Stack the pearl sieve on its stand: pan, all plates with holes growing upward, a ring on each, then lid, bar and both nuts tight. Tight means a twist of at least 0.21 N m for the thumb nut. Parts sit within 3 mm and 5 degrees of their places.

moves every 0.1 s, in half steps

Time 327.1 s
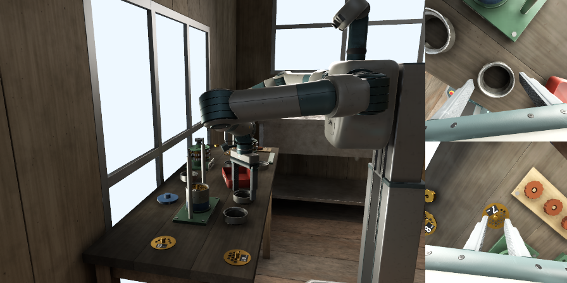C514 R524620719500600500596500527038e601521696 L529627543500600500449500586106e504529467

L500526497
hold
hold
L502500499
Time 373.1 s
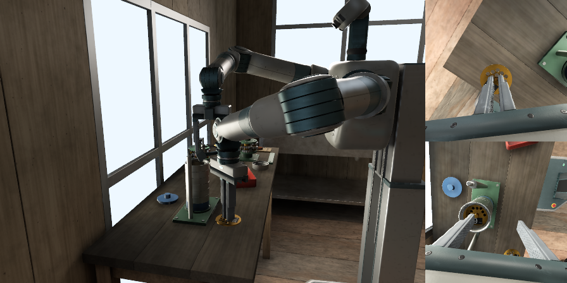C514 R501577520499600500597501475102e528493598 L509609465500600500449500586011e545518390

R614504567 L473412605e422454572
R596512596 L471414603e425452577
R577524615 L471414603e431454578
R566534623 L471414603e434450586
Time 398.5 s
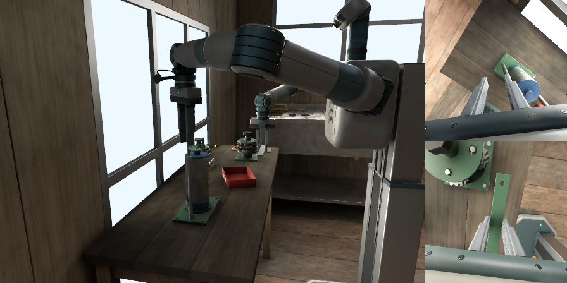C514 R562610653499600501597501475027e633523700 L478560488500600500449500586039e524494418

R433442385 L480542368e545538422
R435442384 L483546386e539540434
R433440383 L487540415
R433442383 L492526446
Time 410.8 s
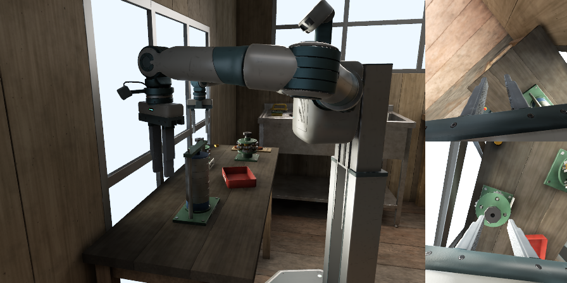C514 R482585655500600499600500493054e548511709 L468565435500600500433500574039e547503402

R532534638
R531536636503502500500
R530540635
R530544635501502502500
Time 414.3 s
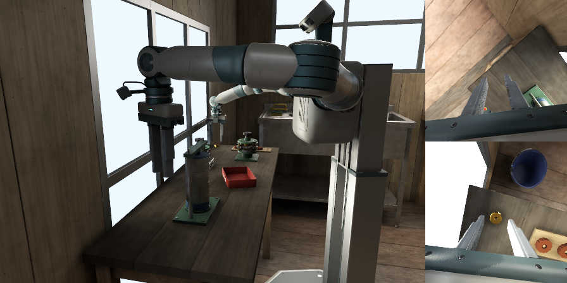C514 R504623764500600500599500488054e569525718 L468565435500600500433500574039e547503403

R503546498
R503538500
R503526498
hold
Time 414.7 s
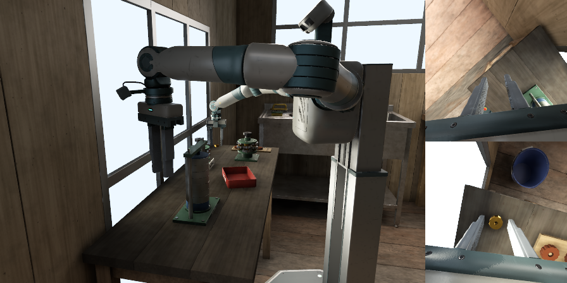C514 R504630764500600500599500488054e566528717 L468565435500600500433500574039e547503403

R503504498
hold
hold
hold
R502496499500500500460
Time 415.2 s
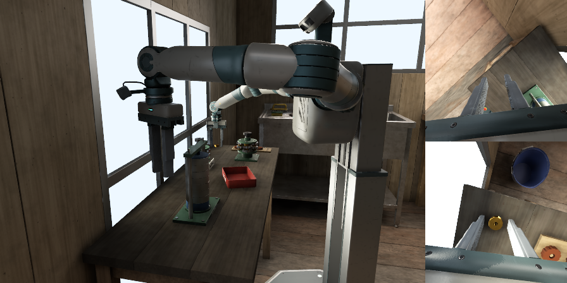C514 R504631764500600500599500488054e566528717 L468565435500600500433500574039e547503403

R502496499500500500460
R502496499500500500460
R502498499501500502471
hold
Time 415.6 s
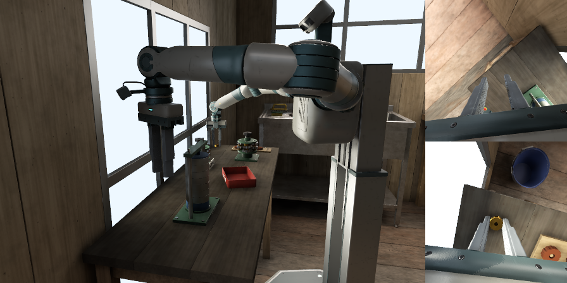C514 R504631764500600500599500488029e566528717 L468565435500600500433500574039e547503403

hold
R501486494
R499470486
R498452460
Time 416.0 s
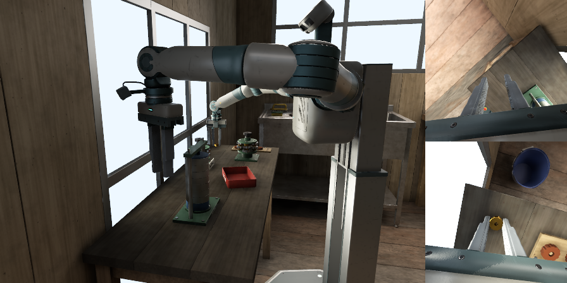C514 R504629763500600500599500488029e567527717 L468565435500600500433500574039e547503403

R496442424
R495438392
R491438370
R487438358
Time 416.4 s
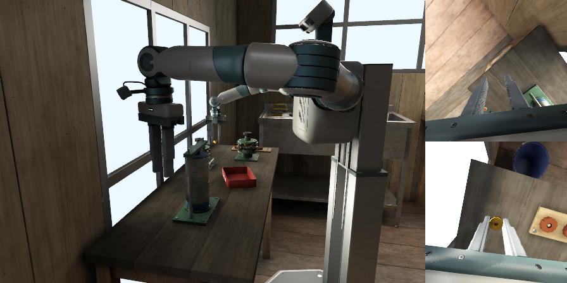C514 R502619745500600501599501488029e578524720 L468565435500600500433500574039e547503403

R487440353
R487440351
R487442351
R489442349
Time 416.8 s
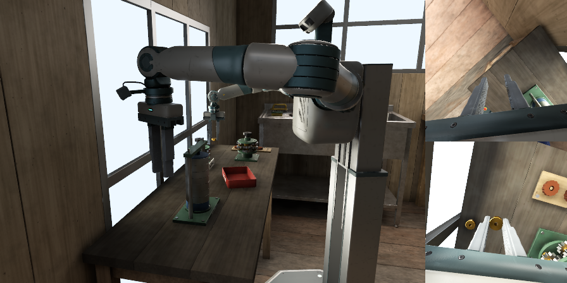C514 R500610721499600501599501488029e583523720 L468565435500600500433500574039e547503403

R490442351
R489442349
R489442349
R489444349e443480490 Le497502502
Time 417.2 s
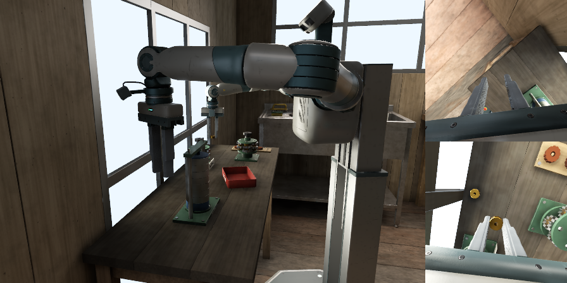C514 R497600697499600501599501488029e580522720 L468565434500600500433500574039e547503403

R487444351
R489442349
R489440349
R490444351
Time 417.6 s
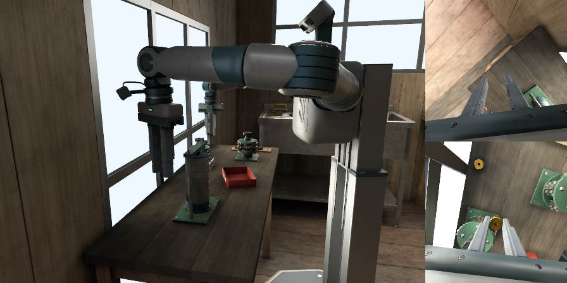C514 R495591672499600501599501488029e569518718 L468565434500600500433500574039e547503403

R489448349
R489452349e392466458
R487456348e384460447
R489460347e383454439
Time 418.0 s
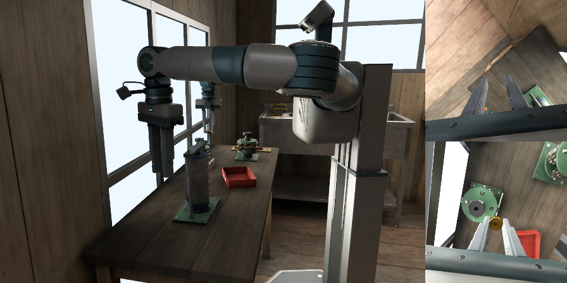C514 R493583647500600501599501488029e552512711 L468565434500600500433500574039e547503403

R489462347
R489462347
R487460348
R487460348e385460401
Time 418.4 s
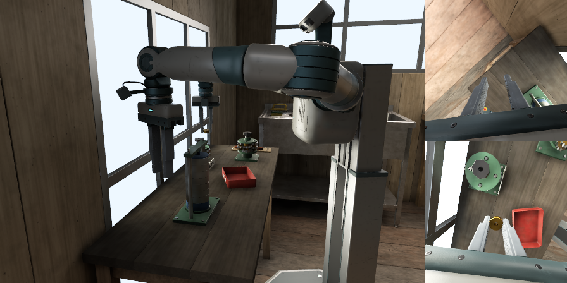C514 R490577622500600501599500488029e532505699 L468566434500600500433500574039e547503402

R487462348e391458392
R487462348e396458383
R489462347e404460377
R489460347e412462371
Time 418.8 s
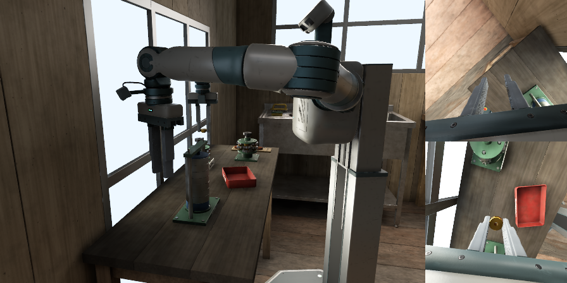C514 R488571596500600501599500488029e515498680 L468566434500600500433500574039e547503402

R489460349e422464366
R489460349e429468363
R489462349e438472362
R489464349e447474358
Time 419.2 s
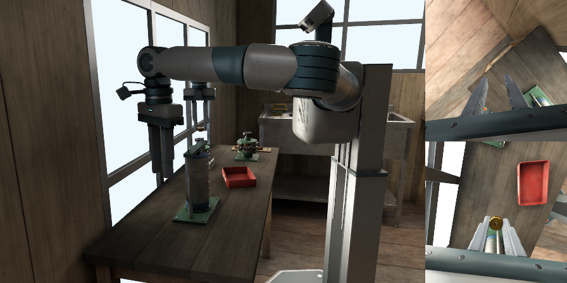C514 R486565571500600501599500488029e503492657 L468566434500600500433500574039e547503402

R487464348e456476356
R487468348e464480353
R487474348e471486350
R487482348
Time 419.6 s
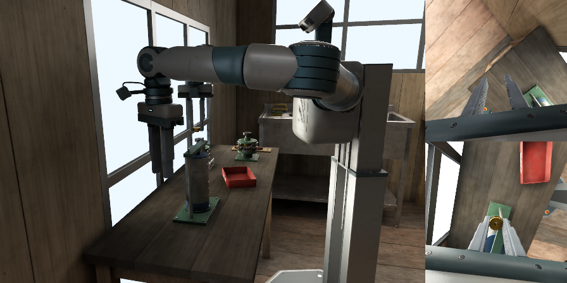C514 R483560545500600501599500488029e496487632 L468566434500600500433500574039e547503402

R488490345
R488494345
R488498345
R488500352
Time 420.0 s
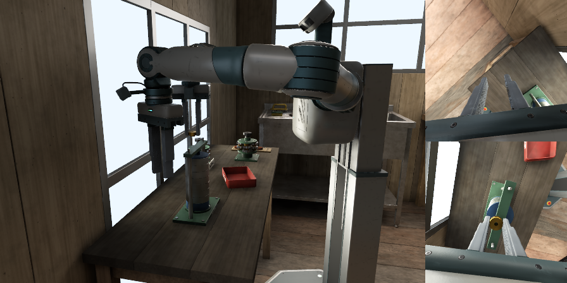C514 R481560519501600501599499488029e494488606 L468566434500600500433500574039e547503402

R489504364
R491512390
R494522425
R495524459
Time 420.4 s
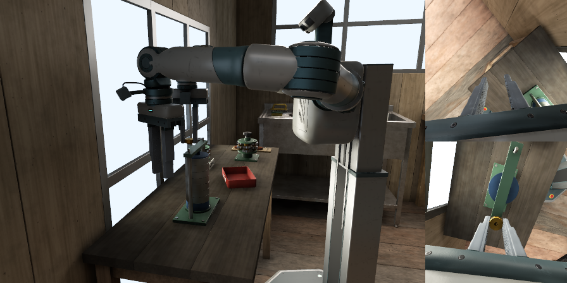C514 R480562501500600501599500488029e497492586 L468566434500600500433500574039e547503403

R498518484
hold
hold
R502498503
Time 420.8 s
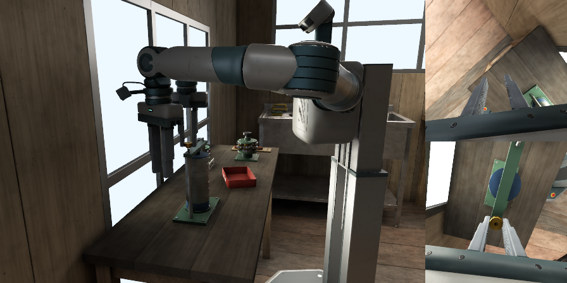C514 R479564500500600500599500488029e497493583 L468566434500600500433500574039e547503403

hold
hold
hold
R502498506
R503498508
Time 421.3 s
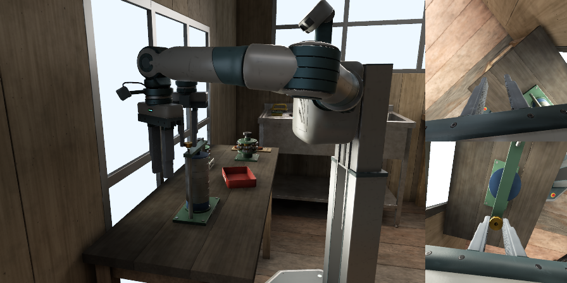C514 R479564500500600500599500488029e497493583 L468566434500600500433500574039e547503403

R503498508
hold
hold
hold
R501500502
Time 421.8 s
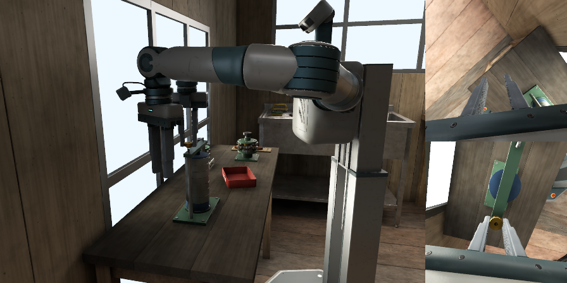C514 R479564500500600500599500488029e497493584 L468566434500600500433500574039e547503403

R501504502
R501510502
R501514502
R503516500
